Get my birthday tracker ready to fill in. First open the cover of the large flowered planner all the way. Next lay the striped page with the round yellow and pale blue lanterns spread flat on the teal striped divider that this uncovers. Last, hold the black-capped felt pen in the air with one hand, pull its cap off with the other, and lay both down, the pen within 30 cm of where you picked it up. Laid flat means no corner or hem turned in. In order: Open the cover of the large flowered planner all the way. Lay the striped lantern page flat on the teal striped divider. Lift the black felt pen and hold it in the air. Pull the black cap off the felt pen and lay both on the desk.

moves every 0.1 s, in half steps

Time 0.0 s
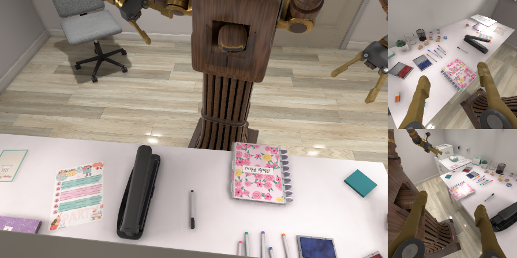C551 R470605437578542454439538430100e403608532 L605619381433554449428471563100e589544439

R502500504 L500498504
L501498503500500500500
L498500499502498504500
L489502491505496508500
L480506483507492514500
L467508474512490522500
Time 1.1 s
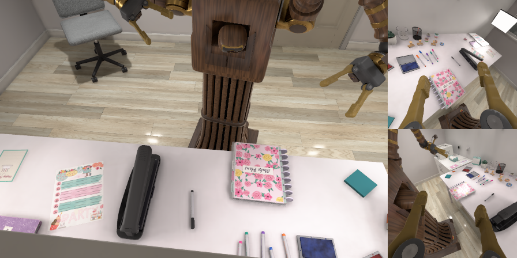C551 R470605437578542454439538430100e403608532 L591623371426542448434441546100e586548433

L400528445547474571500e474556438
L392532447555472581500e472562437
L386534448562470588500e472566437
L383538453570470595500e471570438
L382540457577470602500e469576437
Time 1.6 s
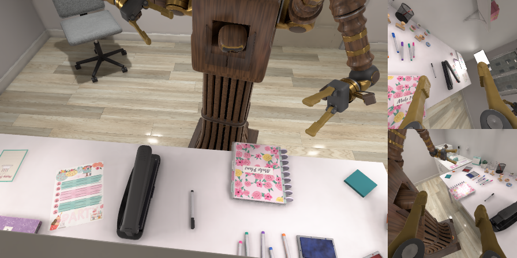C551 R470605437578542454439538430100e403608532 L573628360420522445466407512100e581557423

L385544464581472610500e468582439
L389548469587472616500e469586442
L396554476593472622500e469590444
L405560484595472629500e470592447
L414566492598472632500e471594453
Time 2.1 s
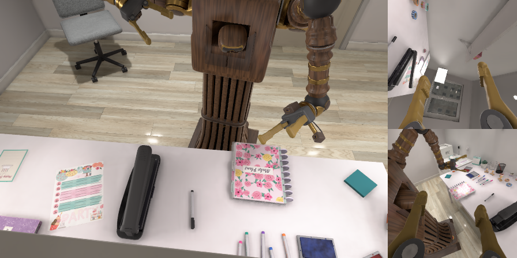C551 R470605437578542454439538430100e403608532 L548639352427493432548425455100e576570414

L426572500597472637500e471596457
L439580510596470638500e472596463
L449586520595468640500e473592468
L459592531591464640500e475594472
L469598540586460639500e476590478
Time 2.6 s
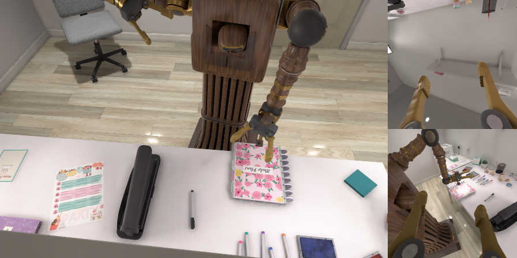C551 R470605437578542454439538430100e403608532 L536654353455487412584529453100e571586408

L476602551579456635500e479588481
L484602561573450630500e481586485
L487600572567446624500e487582487
L491598580563442617500e489576491
L492592586556440608500e490570493
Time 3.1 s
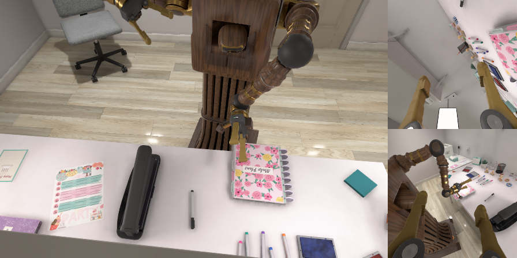C551 R470605437578542454439538430100e403608532 L532674364491510401530595507100e568601405

L493584591550438596500e491562496
L494574594544438586500e495558497
L494566594539440575500e496556500
L495556589534444565500e498548499
L494546582529448555500e497540501
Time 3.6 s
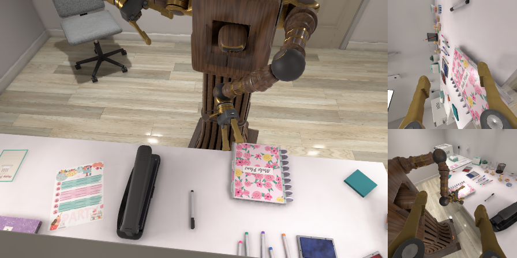C551 R470605437578542454439538430100e403608532 L530689382516541410464587534100e566612404

L495536573526454545500e496534502
L496528564522460536500e503528499
L499520554517468525500e503522499
L498514539512476518500
L500508526507486512500
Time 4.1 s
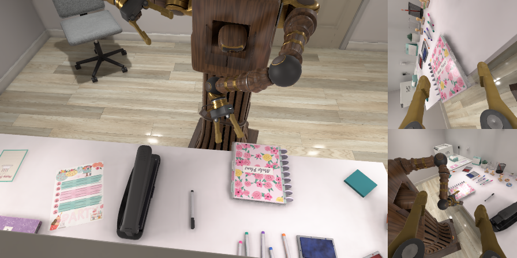C551 R470605437578542454439538430100e403608532 L529695393526558423436570531100e565617405

hold
hold
hold
hold
hold
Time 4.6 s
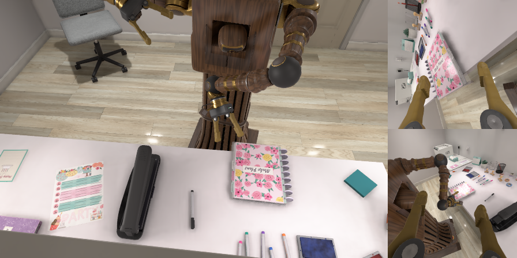C551 R470605437578542454439538430100e403608532 L529696395526560425433568531100e565618405

hold
L501498506
hold
hold
L502498504
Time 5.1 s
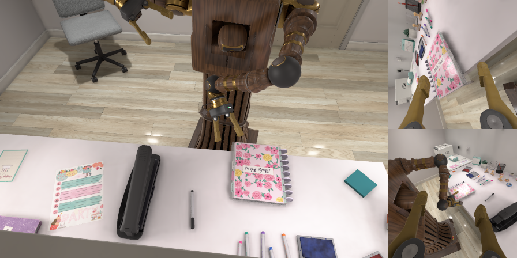C551 R470605437578542454439538430100e403608532 L529696395526560425433568531100e565618405

L502498504
hold
hold
R485514490501506506460 L501498503500498500460
R469530475505514510460 L501498503500498500460
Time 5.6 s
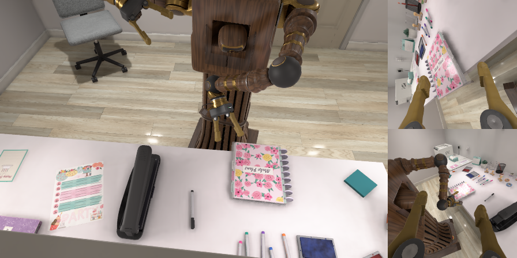C551 R470605437578542454439538430100e403608532 L529696395526560425433568531100e565618405

R446554455508522517460 L501498503500498500460
R431568441510530521460 L502500504500500500460
R418580432511536524477 L502500504500500500475
R414586427511540526500
R409590427511542526500
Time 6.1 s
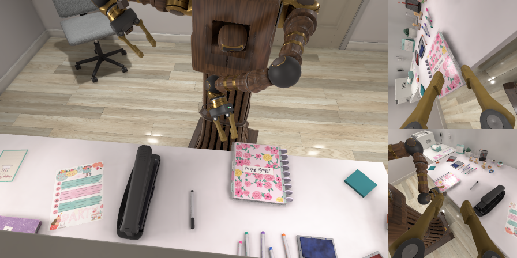C551 R456618425562555444422532446038e402607530 L529696395527560425433568530038e565618405

R409590427510544525500
R409590427510544525500
R411588428508544524500
R412588429508546522500
R413588432508548522500
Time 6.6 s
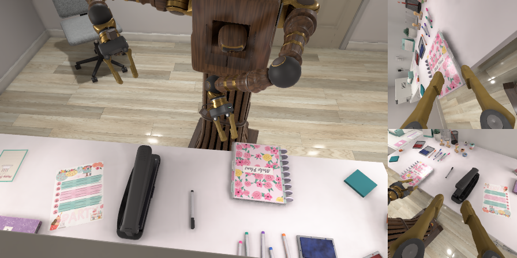C551 R441634411537566435407522470038e402603523 L529696395527560425433568530038e565618405

R415586433506548520500
R416584434504548519500
R418584435502548518500
R420584436504548517500e512486386
R420582439502550516500e516494379
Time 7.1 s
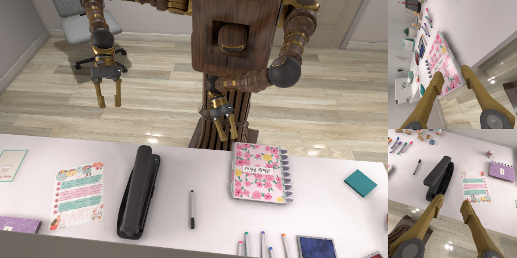C551 R422653396504572431401509505038e402598510 L529696395527560425433568530038e565618405

R422582440500550514500
R424582441499550513500
R425580442497550512500
R427580443497550512500
R429578444496550509500
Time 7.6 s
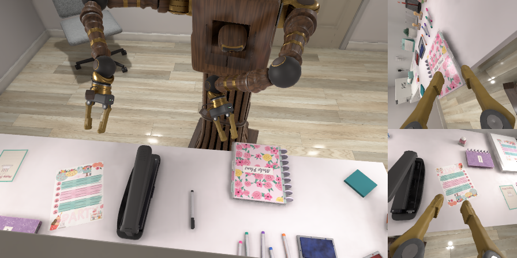C551 R408668384478572434406502534038e406601492 L529696395527560425433568530038e565618405

R432578447496550509500
R431578448495550508500
R433578449492550509500
R435578453492550509500
R437574457490550508500
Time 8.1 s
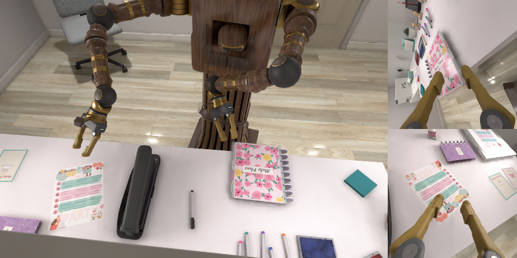C551 R393685372451567445424498565038e414610472 L529696395527560425433568530038e565618405

R444568461491546506500
R454556468492540505500
R466544478492532505500
R482526491
R494512501496512502500
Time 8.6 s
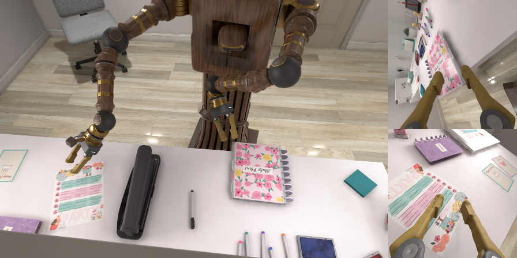C551 R383696364436563456443499582038e426623458 L529696395527560425433568530038e565618405

hold
hold
hold
hold
hold
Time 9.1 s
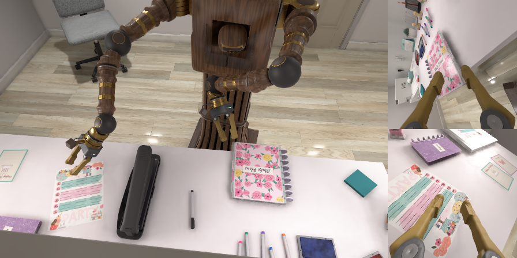C551 R383697364434562457445500584038e428624457 L529696395527560425433568530038e565618405

hold
R505494510
R506492513
hold
R504494512
hold
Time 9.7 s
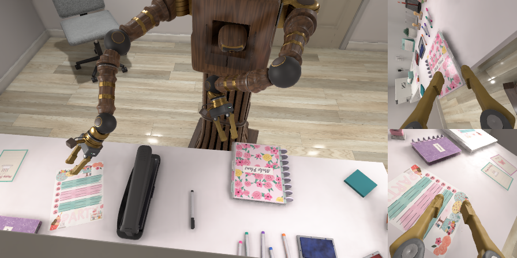C551 R383697364434562457445500584038e427624457 L529696395527560425433568530038e565618405

hold
hold
hold
R507520512 L507520500500496500500e493504503
R508544513500498500500 L515540495500494500500e487506506
R508562513 L525554490500492500500
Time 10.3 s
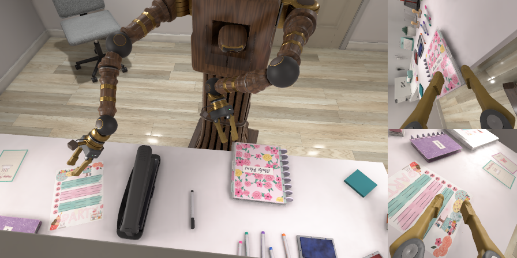C551 R383700364435562457445500584038e428626457 L530698395528560425432568529038e564618405

R507562514 L531552489500492500500
R507548514 L532536492
R509530515 L529518492500496500500
R505514518500498500500 L521496497
R502502518500494500500 L512480500
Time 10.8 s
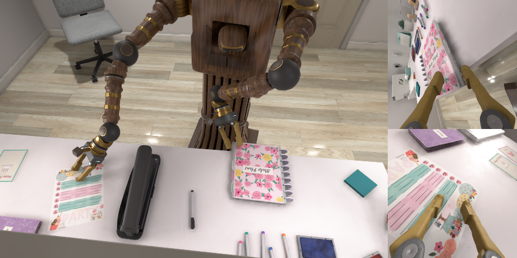C551 R383710364435562456444500583038e433634455 L535704392530560426431568527038e565620405

R498500525501486498500 L508462503
R491502532501476498500 L506446502
R484502542503466499500 L513422501
R480504549502458501500 L522402500e519408496
R480506554501452498500 L537382498e535386497
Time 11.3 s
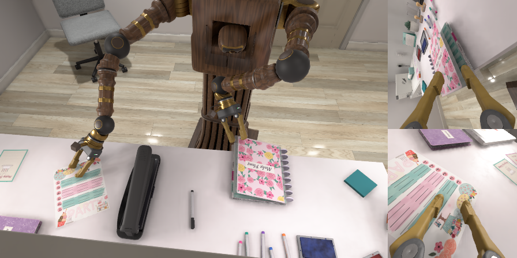C551 R380710368444562445430500571038e424631461 L538691392530560426431567527038e569611403

R482508557501450498500 L551372495
R484508558501448498500 L572374492500498500500
R488510559501448498500 L590382487501496503500
R489510557501448498500 L608404472504494512500
R492508557501448498500 L619426460505492522500
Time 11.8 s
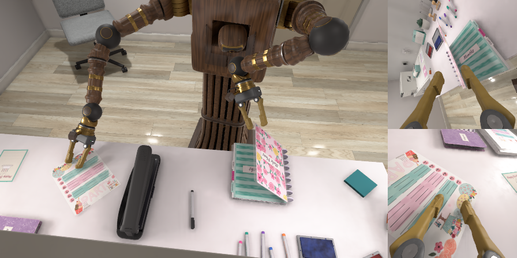C551 R376710376466562429410500543038e413629476 L553669389529562427429565527038e586588403

R495508556501448498500 L622448448509488534500
R497506556501448498500 L620464444510484540500
R499506557501448498500 L610476445512482544500
R499504557500448500500 L598486452511480545500
R501504558500446500500 L589496462511476545500
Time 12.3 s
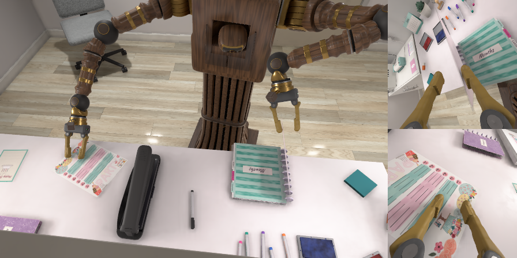C551 R375710384490562422401500513038e409630485 L574663379519573434413544523038e628583412

R505502558500448500500 L581500471509474544500
R509502556503450499500 L575506480509472544500
R511502553503454499500 L573510487508472543500
R512500544503462499500 L569514492507472545500
R514500538501472498500 L568518499503470543500
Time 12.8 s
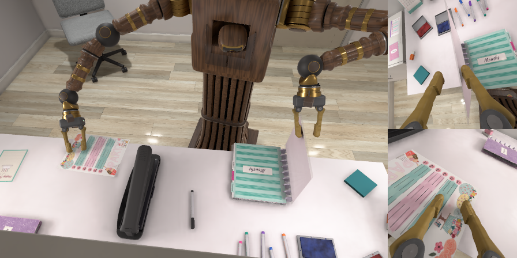C551 R375710392517562423402500479038e410633485 L589664374505581441401511506038e655595428

R513498528 L568522501501470543500
R512496522500492500500 L568528506496470543500
R511484516501498498500 L567532510493470543500
R509472515500502496500 L566538516491472544500
R508458522499508487500 L567542522489474543500
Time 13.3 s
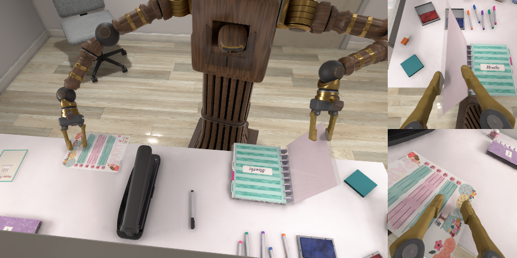C551 R375709394521562424403501474038e409633486 L601670375494579439402484488038e670615448

R511452531495514478500 L565546528488474545500
R518456542493520470500 L565552532485476545500e517578613
R526462548492524461500 L564558534485478545500
R535474549491524459500 L565570532484480547500
R543482547492522457500 L567582529484482547500
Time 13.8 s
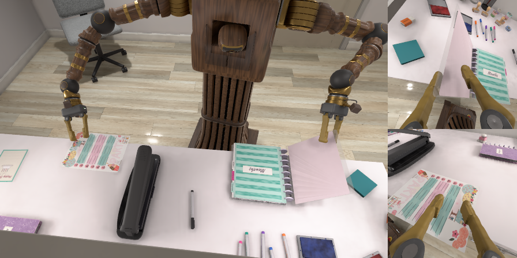C551 R378701401522554419403520486038e404626498 L613680380482569430414454477038e674634478

R548492548492522454500 L565600521485484545500
R551494547492522454500 L560610515486488543500
R551496547492522454500 L545606515490492534500
R552494545492520454500 L531590518491494525500
R552496545492520454500 L519560534
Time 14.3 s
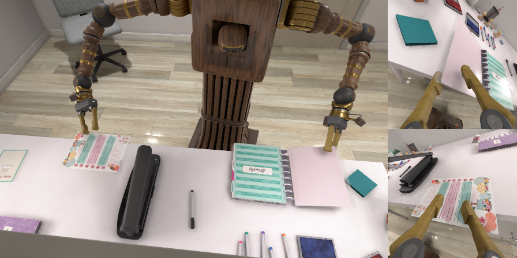C551 R389700410525542413414550500038e402626511 L624702383471556423432431475038e670643493

R551496547492522454500 L513530549
R547498545492522454500 L507500562500502496500
R542500542492524454500 L501476565503504488500
R537506536492524457500 L489454555506510476500
R531508530492526457500 L475438543506516468500
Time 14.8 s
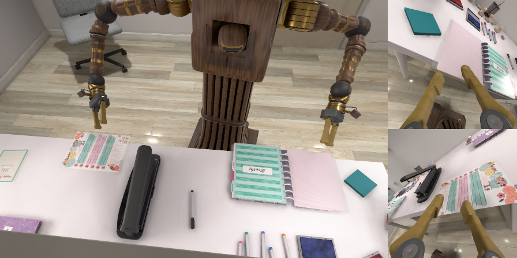C551 R397700418521530407434574509038e402627520 L624700393473559424427436476038e668640502

R525512524493528460500 L460436522501524465500
R520514520493530460500 L447444504495534468500
R515518517493532460500 L441456488489540474500
R513520513493532460500 L436464480486544477500
R510520511494532461500 L434470476484546480500
